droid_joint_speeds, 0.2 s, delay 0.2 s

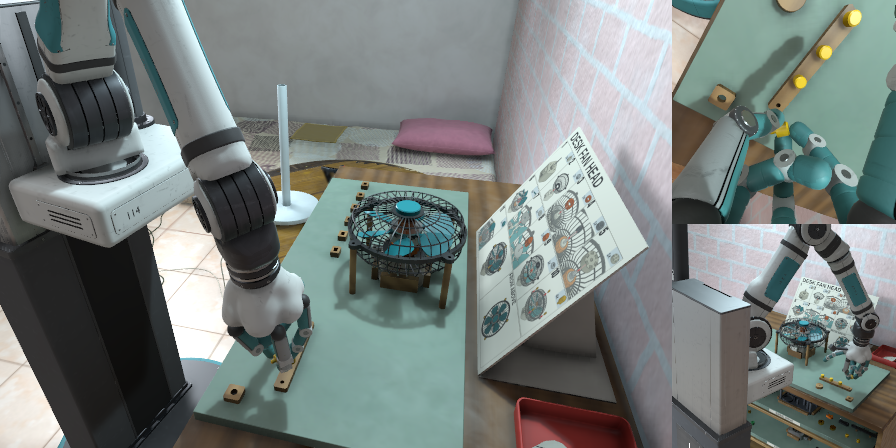R joints 22 23 124 15 34 -29, 472 -126 87, 6 13 -99, 100 -9 4, 11, tips 0 -13 148, 110 -36 130, 9 9 149, -9 12 149, 20 7 93. Torso joints 674. Base. Camera 731 -505 567, -35 78 -52, 91 41 0

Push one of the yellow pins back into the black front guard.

[0.40, 0.26, -0.08, 0.90, 0.40, -1.11, 1.00, 0.000, 0.000, 0.000, 0.000, 0.000, 0.000, 0.000, 0.000, 0.000, 0.000, 0.000, 0.000, 0.000, 0.000, 0.000, 0.000, 0.000, 0.000, 0.00]
